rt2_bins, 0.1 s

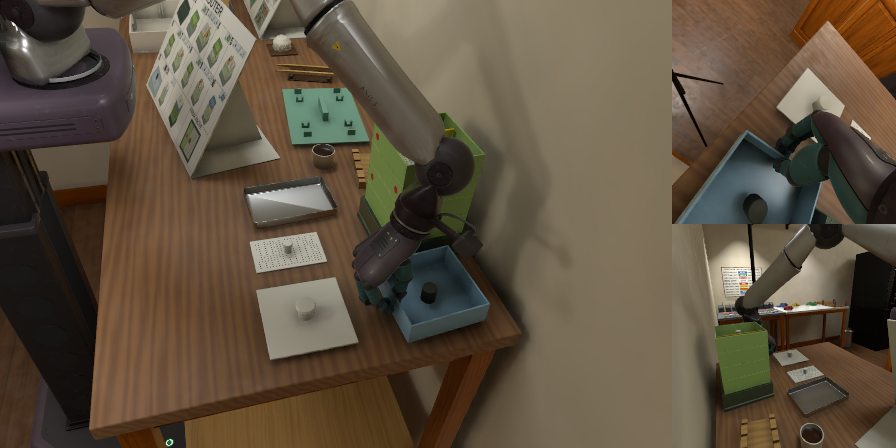R 498 -384 25, 27 1 -96, -96 -10 -27, 0, tips 15 38 124, 24 52 125, 9 52 125, -11 43 56, -22 42 51. Base. Camera 247 -830 625, 24 70 -67, 96 -27 6

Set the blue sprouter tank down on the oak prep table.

0 128 128 128 128 128 128 255 128 121 130 128 130 129 129 132 130 128 128 128 128 128 128 128 128 128
